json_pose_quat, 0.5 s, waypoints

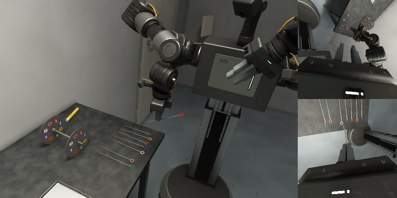R 464 -234 1095, -22 -6 -97, -97 -12 23, 2. L 476 -8 1332, -11 -61 -79, 37 -76 53, 22. Camera 1127 -26 1576, -81 -31 -50, -41 91 9
{"right": {"position": [0.464, -0.234, 1.095], "rotation": [0.097, 0.744, -0.658, -0.063], "gripper": 0.002}, "left": {"position": [0.476, -0.008, 1.332], "rotation": [0.307, 0.931, 0.163, -0.113], "gripper": 0.022}}

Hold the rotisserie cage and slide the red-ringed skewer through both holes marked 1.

{"right": {"position": [0.461, -0.139, 1.186], "rotation": [0.028, 0.752, -0.624, -0.210], "gripper": 0.000}, "left": {"position": [0.476, -0.009, 1.332]}}
